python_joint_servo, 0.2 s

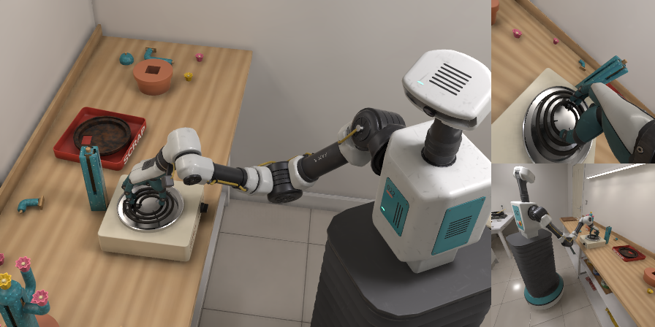R joints 27 26 102 9 -94 29, 525 -411 106, 0 0 -100, 87 -49 0, 62, tips 16 8 124, 24 85 125, 7 85 125, -10 40 66, -21 39 59. Torso joints 341. Base. Camera 709 669 1282, -28 -66 -70, -93 37 3
arm.servo_j([0.479, 0.460, 1.788, 0.150, -1.648, 0.498])
arm.gripper.move(0.062)
arm.move_thumb(0.016, 0.008, 0.124)
arm.move_index(0.024, 0.085, 0.125)
arm.move_middle(0.007, 0.085, 0.125)
arm.move_ring(-0.010, 0.040, 0.066)
arm.move_little(-0.021, 0.039, 0.059)
torso.move(0.341)
base.move(0.000, 0.000, 0.000)

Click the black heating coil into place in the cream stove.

arm.servo_j([0.489, 0.460, 1.790, 0.158, -1.675, 0.495])
arm.gripper.move(0.061)
arm.move_thumb(0.015, 0.010, 0.125)
arm.move_index(0.023, 0.085, 0.125)
arm.move_middle(0.006, 0.085, 0.127)
arm.move_little(-0.020, 0.039, 0.059)
